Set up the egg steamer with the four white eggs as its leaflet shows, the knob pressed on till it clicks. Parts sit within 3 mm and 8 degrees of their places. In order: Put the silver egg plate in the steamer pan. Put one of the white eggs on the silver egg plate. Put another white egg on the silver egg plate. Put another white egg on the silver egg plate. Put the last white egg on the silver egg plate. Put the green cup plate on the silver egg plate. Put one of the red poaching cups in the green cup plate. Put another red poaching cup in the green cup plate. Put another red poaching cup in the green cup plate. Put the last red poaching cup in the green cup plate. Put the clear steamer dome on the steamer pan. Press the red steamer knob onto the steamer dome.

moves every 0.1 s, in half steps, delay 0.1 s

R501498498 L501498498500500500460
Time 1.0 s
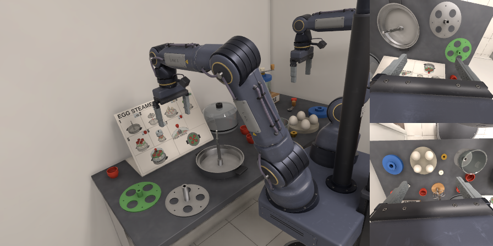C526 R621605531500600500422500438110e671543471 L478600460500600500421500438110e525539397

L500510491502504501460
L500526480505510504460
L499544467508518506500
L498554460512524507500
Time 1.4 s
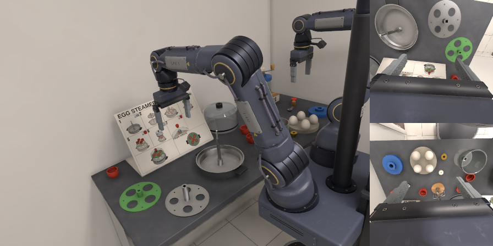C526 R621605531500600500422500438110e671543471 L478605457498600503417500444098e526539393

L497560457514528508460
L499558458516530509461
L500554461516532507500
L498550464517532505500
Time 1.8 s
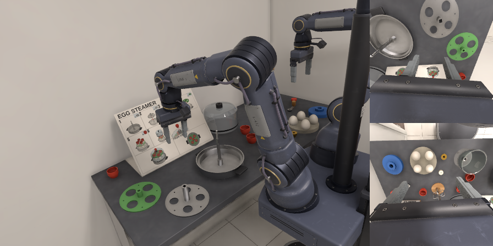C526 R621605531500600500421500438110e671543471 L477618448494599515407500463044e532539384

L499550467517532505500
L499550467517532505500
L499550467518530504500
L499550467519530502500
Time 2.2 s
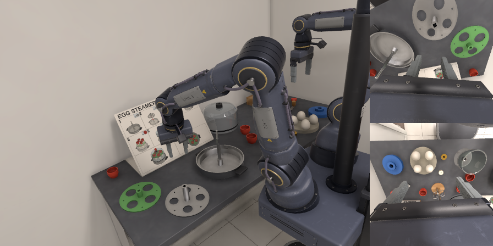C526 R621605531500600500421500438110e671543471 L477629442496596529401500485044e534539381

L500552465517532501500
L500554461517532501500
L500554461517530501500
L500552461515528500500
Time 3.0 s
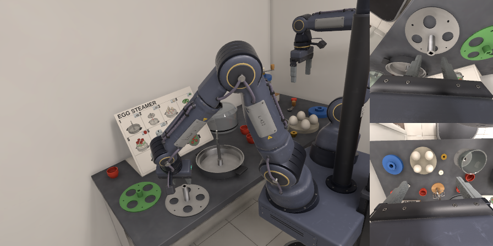C526 R621605531500600500421500438110e671543471 L477649430509588546402500519044e524540390

hold
hold
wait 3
L503498499
hold
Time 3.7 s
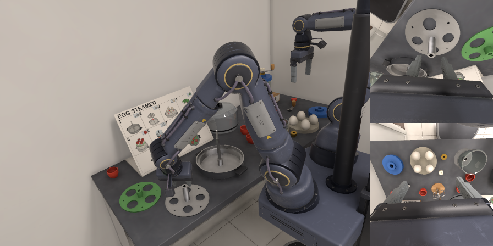C526 R621605531500600500421500438110e671543471 L477649429510588546402500520044e524541390

hold
L502500501
L502510505
L503522512502502501500
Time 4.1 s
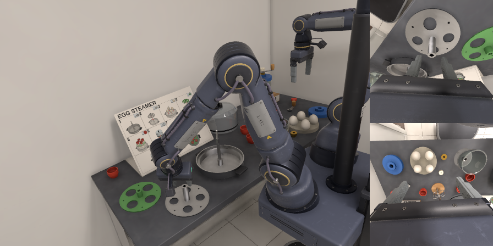C526 R621605531500600500421500438110e671543471 L477650430510588546402500520044e523541390

L504530517
L505532518499500502460
L505528513499500502460
L504522511500500500460
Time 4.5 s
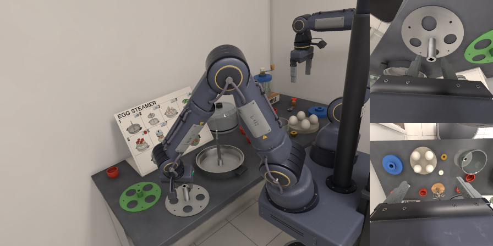C526 R621605531500600500421500438110e671543471 L478656434509588546402499521044e518542394

L502512505
L502502501500500500467
hold
hold
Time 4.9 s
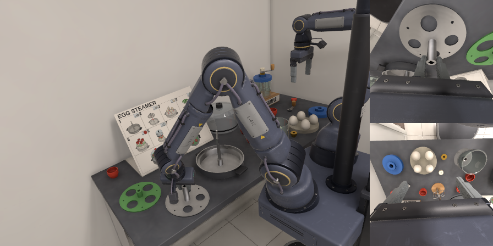C526 R621605531500600500421500438110e671543471 L478658434510588546402500521022e517543395

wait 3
L502478501
L507454505
L522430520
L537418536500502500500
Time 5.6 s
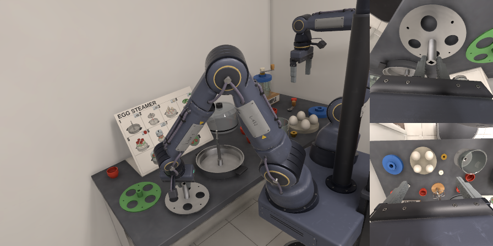C526 R621605531500600500421500438110e671543471 L479652435509588546402500521022e524540391

L545416546500504500500
L548418550
L548416550502502501500
L546414549503504499500
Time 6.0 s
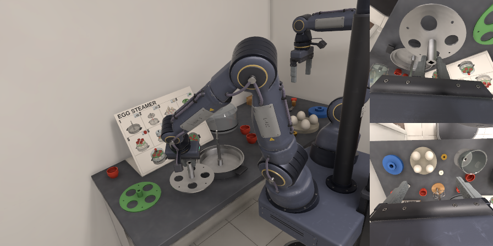C526 R621605531500600500421500438110e671543471 L488635445510589545403499522022e536539379

L544412550
L544414550501504498500
L548418554
L550428559500504500500
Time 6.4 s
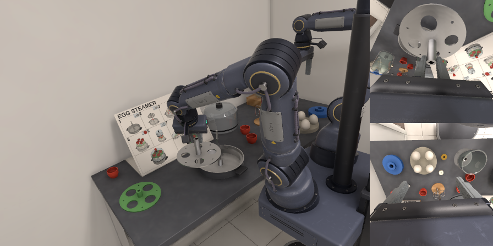C526 R621605531500600500421500438110e671543471 L497617456511588545403500525022e540540373

L556446571
L560470577
L559492574503502499500
L554504567
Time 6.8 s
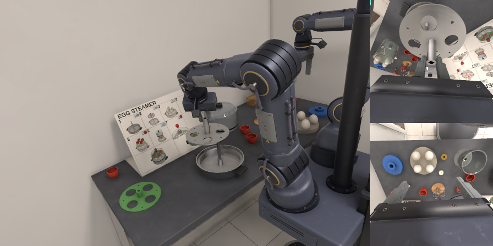C526 R621605531500600500421500438110e671543471 L509607471512589545404500526022e536540377

L538512547
L525514533500502500500
L513508515
hold
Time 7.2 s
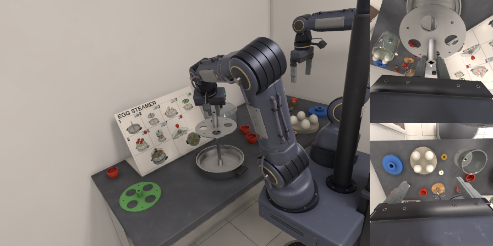C526 R621605531500600500422500438110e671543471 L516610481513588545404500528022e533539382

hold
L499498497
hold
hold
hold
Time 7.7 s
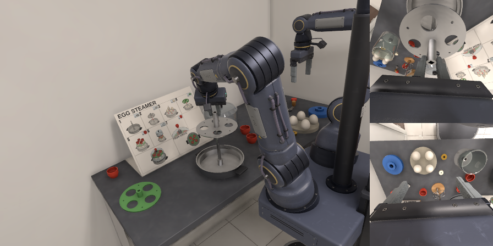C526 R621605531500600500421500438110e671543471 L516610481513588545404500528022e533539382

L499500497
hold
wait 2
L501508498
L501516498
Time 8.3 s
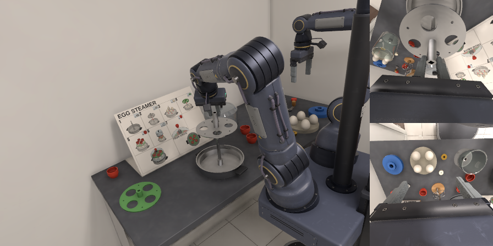C526 R621605531500600500421500438110e671543471 L516611481513588545404500528022e532539383

L501520498
L501520498
L499526497
L499532497
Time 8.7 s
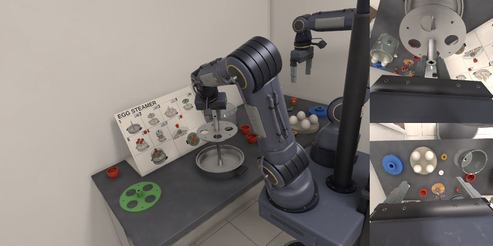C526 R621605531500600500421500438110e671543471 L516616481513588545404500528022e532539384

L501538498
L501538498
L501532498
L501522498
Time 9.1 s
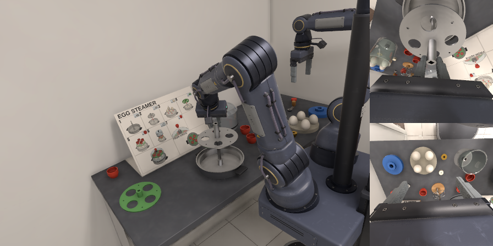C526 R621605531500600500421500438110e671543471 L516624481513588545404500528022e530539387

L501524498
L501530498
L502542496
L502550496
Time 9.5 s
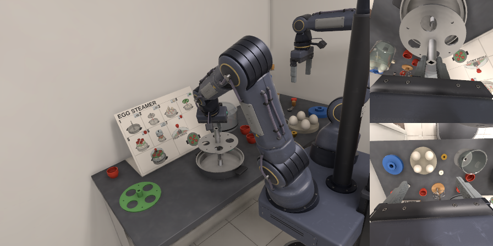C526 R621605531500600500421500438110e671543471 L516631481513588545404500528022e528539390

L501554498
L501554498500498500500
L501554498
L499550497
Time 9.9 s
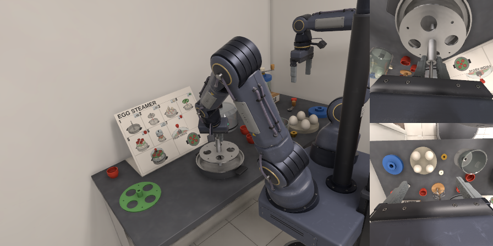C526 R621605531500600500421500438110e671543471 L516643481512588545404500527022e523540397

L499536497
L501524498
L501512498
hold
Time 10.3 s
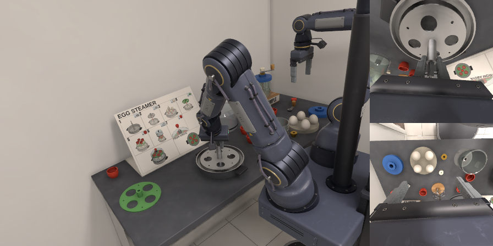C526 R621605531500600500421500438110e671543471 L516650481512588545404500527022e520541402

hold
L501498498500500500514
hold
hold
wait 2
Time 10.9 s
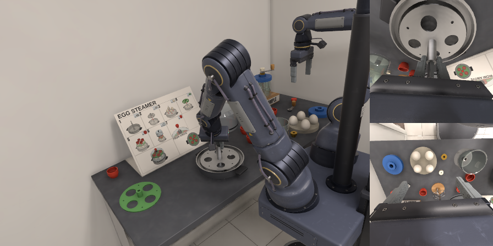C526 R621605531500600500421500438110e671543471 L516649481512588545404500527029e520541402

hold
hold
hold
R499518502500494500460 L495484487
R499542506500486500460 L485470474500498500500
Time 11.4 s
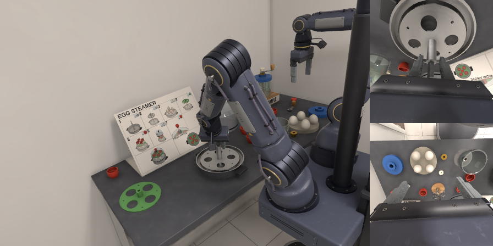C526 R621606531500600500422500437110e670542471 L515648480512588545404500527036e521541400

R498560510500478500460 L470472465496492500500
R497572512502470501500 L454484460490484502500
R496574514502466501460 L436494457486478503500
R496572514502466501472 L422498455483472504500
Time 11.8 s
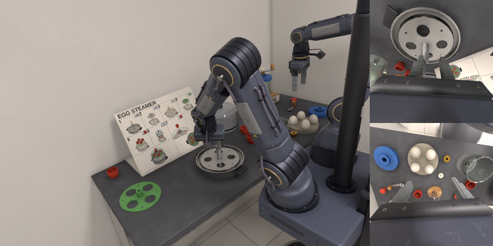C526 R620621534500600500437500423073e666541474 L506644472507591541401500517036e525540394

R496568514500466500500 L416496459481468503500
R497568512500466500500 L418494464479468502500
R496570514502466501500 L420492467478468499500
R494570513502466501500 L421490470478468499500
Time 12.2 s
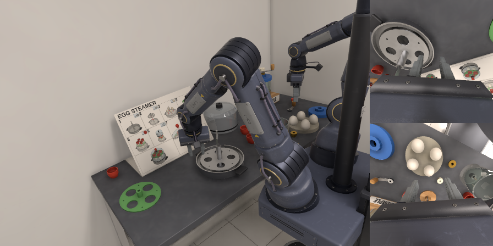C526 R619636537500600500458500409060e658539481 L489643465499596528400500494036e524540396

R494568513502468501500 L422492468479466497500
R495564511502474501500 L425494467479468497500
R499554508502480501500 L422492464480466496500
R500538504500486500500 L420492463482468496500
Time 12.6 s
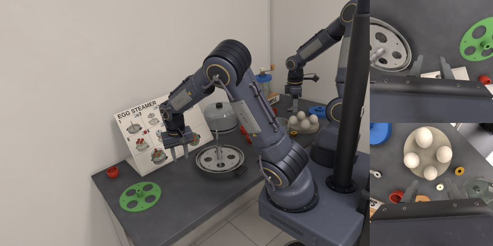C526 R618650540500600500477500403060e648539489 L472642458496599513405500470036e519542402

R500518500 L422492464483472495500
L425492467485474494500e470518544
L438492473489480495500
L456494481493488497500
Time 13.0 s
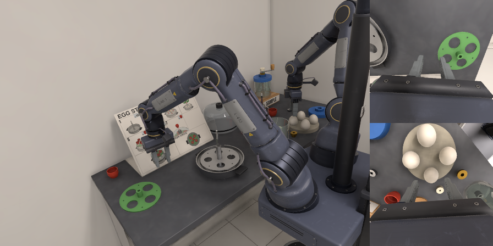C526 R618652540500600500480500402060e646539491 L457640451499600502412500453036e513545409

L475496487
hold
hold
hold
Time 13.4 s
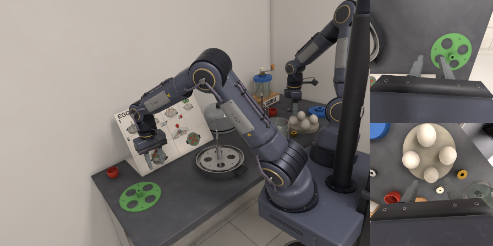C526 R618652540500600500480500402060e646539491 L453640450500600500413500451036e512546411

hold
hold
L504498500
hold
hold
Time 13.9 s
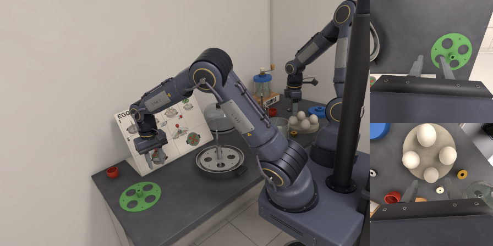C526 R618652540500600500480500402060e646539491 L454640450500600500413500451036e512546411

hold
R503518497
R503536497
R503548499
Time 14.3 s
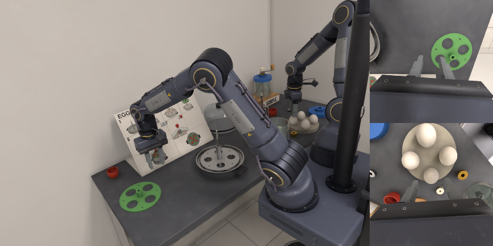C526 R618656540500600500480500402060e644540493 L454640450500600500413500451036e512546411

R500548500500498500496
R501544498
R501536498502500501500
R503520499502502501496 L501498498
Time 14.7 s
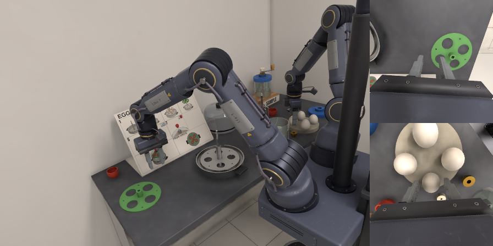C526 R618665540500600500480500402056e638542500 L454640450500600500413500451036e512546411

hold
R501498498500500500496
hold
R501500498500500500496
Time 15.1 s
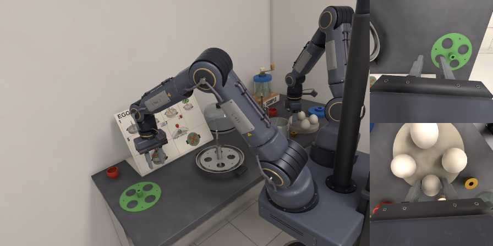C526 R618666540500600500480500402048e638542501 L454640450500600500413500451036e512546411

hold
R503500499500500500496
hold
R501498498500500500496
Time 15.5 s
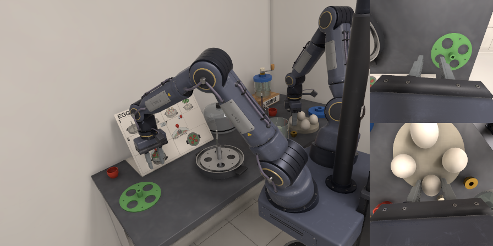C526 R618666540500600500480500402042e638542501 L454640450500600500413500451036e512546411

R501496498
R501480498
R495464498
R469460497
R441466494500502500500
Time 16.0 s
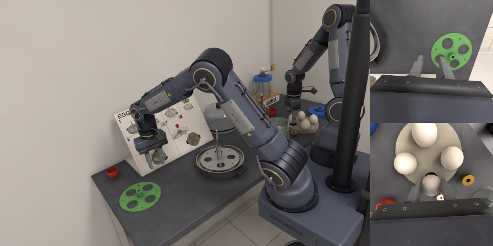C526 R615661540500600500480500402042e640541497 L454640450500600500413500451036e512546411

R415474489500506500500
R402478485500508500500
R395482480499508502500
R397484477499508502500e442502498
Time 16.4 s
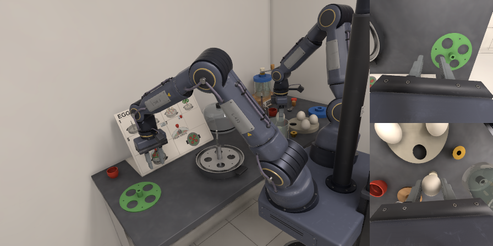C526 R595656537500600500475500403042e632541497 L454640450500600500413500451036e512546411

R397486470499508502500
R395486465500508500500
R402488459500508500500
R400488454502510501500
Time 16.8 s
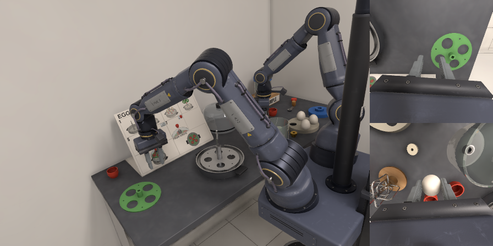C526 R574653530501600500469500405042e620541495 L454640450500600500413500451036e512546410

R402490450501510503500
R404492449499510502500
R405492454499510502500
R402494459500510500500
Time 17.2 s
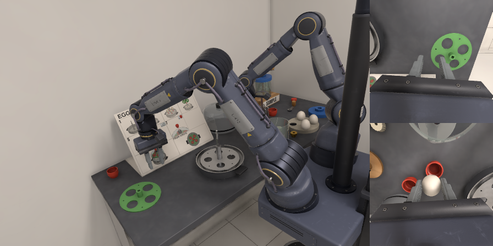C526 R553652520500600500462500408042e607543492 L453640450500600500413500451036e512546410

R399494462500510500500
R399496467499508502500
R398496464499508502500
R400498458499510502500
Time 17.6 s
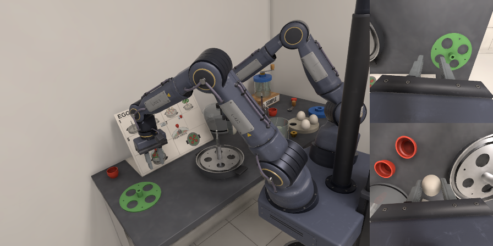C526 R531651512501600500456500410042e592549488 L453640450500600500413500451036e512546410

R405498447499510502500
R415500439501508503500e438534462
R426502426502506501500
R438504416500506500500
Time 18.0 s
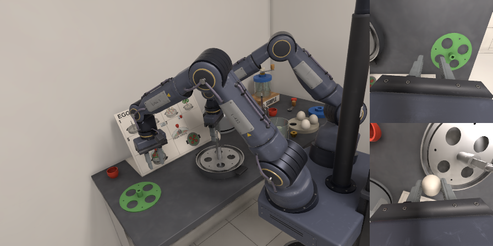C526 R512651499500600500450501413042e579556480 L453640450500600500413500451036e512546410

R454504416499506502500
R467506422
R481508439
R489510456
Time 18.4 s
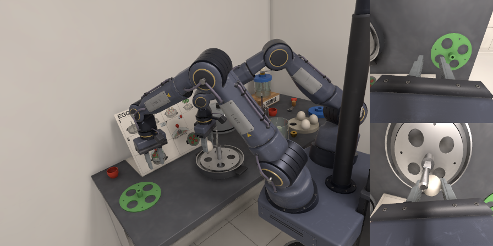C526 R504653483500600500448500415042e574559472 L453640450500600500413500451036e512546410

R496506479
R501502494
hold
hold
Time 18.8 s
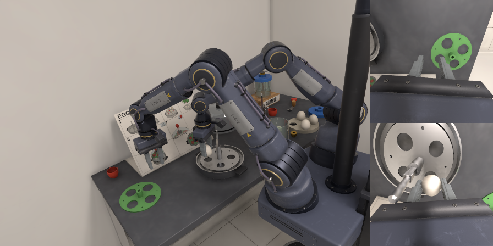C526 R503654480500600500448500415042e573560471 L453640450500600500413500451036e512546410

hold
hold
hold
R504496502
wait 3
R504512502500502500500
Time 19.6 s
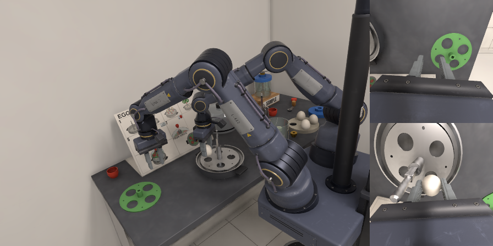C526 R503654480500600500448500415042e573560471 L453640450500600500413500451036e512546410

R504526502
R504530502
R502522501500500500500
R502516501
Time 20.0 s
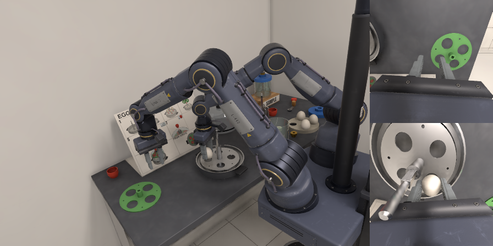C526 R504659481500600500447500415042e571562471 L453640450500600500413500451036e512546410

R503512499
R503506499
hold
hold
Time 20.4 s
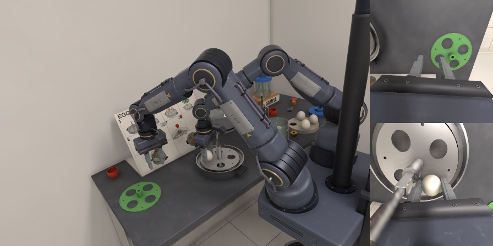C526 R503661481500600500447500415042e571563471 L453640450500600500413500451036e512546410

R503498499500500500512
hold
hold
hold
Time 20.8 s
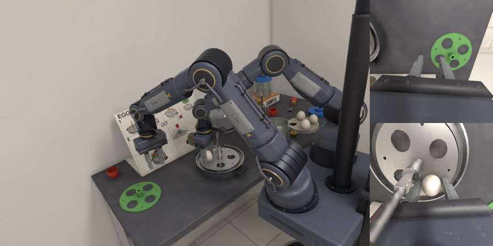C526 R503661481500600500447500415054e571563471 L453640450500600500413500451036e512546410

hold
hold
R502476501
R504452502500500500506
R505436504
